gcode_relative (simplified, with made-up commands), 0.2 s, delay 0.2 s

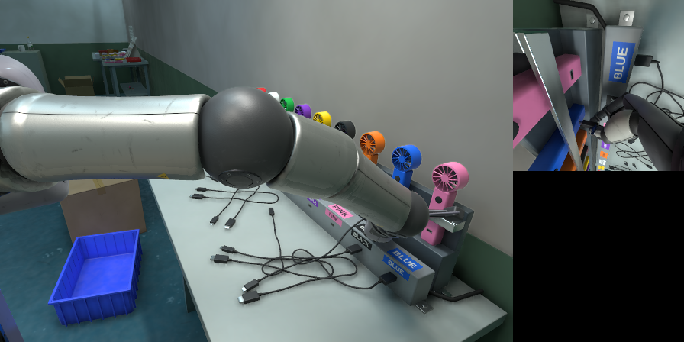R 672 -225 918, 74 67 -3, -12 10 -99, 0, tips 7 33 104, 14 47 106, 6 38 53, -9 36 47. Base. Camera 170 -573 1269, 45 78 -43, 87 -49 1

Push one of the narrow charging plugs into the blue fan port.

G91 G1 X3.8 Y-0.4 Z0.4 A1.2 B0.0 C0.1 S0.0
